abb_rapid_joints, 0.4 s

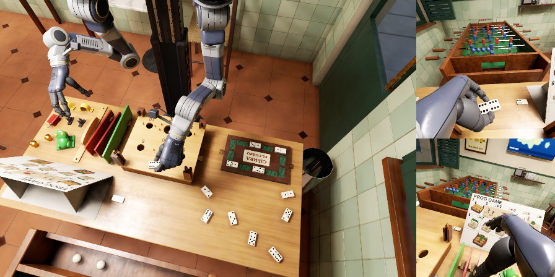R joints 14 -13 41 138 57 -91 -11, 330 -271 1054, 30 40 -86, 95 -23 22, 96, tips 15 -12 123, 21 106 124, 4 106 125, -13 107 122, -28 104 102. L joints 13 18 -26 104 17 -73 37, 522 58 1001, 8 -53 -84, -99 -15 0, 10, tips 15 -29 124, 16 -64 125, 7 -44 63, -10 -41 57, -22 -42 51. Torso joints 671. Base. Camera 833 253 1789, -48 -3 -88, -9 100 2
T_ROB_R: MoveAbsJ [14.0,-12.9,41.4,138.1,57.3,-91.3,-10.7], vmax, fine, tool0;
T_ROB_R: g_MoveTo 96.0;
T_ROB_R: Set_thumb [14.9,-12.0,123.1];
T_ROB_R: Set_index [21.1,105.6,124.2];
T_ROB_R: Set_middle [3.9,106.3,125.3];
T_ROB_R: Set_ring [-12.6,106.7,121.6];
T_ROB_R: Set_little [-28.2,104.3,102.2];
T_ROB_L: MoveAbsJ [13.1,17.8,-25.8,104.4,17.0,-73.2,37.0], vmax, fine, tool0;
T_ROB_L: g_MoveTo 9.7;
T_ROB_L: Set_thumb [15.2,-29.4,123.9];
T_ROB_L: Set_index [16.0,-64.0,125.0];
T_ROB_L: Set_middle [6.9,-44.2,63.3];
T_ROB_L: Set_ring [-10.2,-41.3,56.9];
T_ROB_L: Set_little [-21.7,-41.5,51.3];
Set_torso [670.7];
Set_base [0.0,0.0,0.0];

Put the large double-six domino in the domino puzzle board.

T_ROB_R: MoveAbsJ [13.9,-12.9,41.3,138.1,57.2,-91.3,-10.6], vmax, fine, tool0;
T_ROB_L: MoveAbsJ [20.9,10.8,-19.6,113.8,12.8,-77.7,36.4], vmax, fine, tool0;
T_ROB_L: g_MoveTo 0.0;
T_ROB_L: Set_thumb [17.1,-45.3,119.3];
T_ROB_L: Set_index [18.0,-48.6,120.1];
T_ROB_L: Set_middle [6.9,-45.0,62.8];
T_ROB_L: Set_ring [-10.0,-43.7,55.4];
T_ROB_L: Set_little [-21.5,-42.2,50.6];
Set_base [-0.1,0.1,0.0];
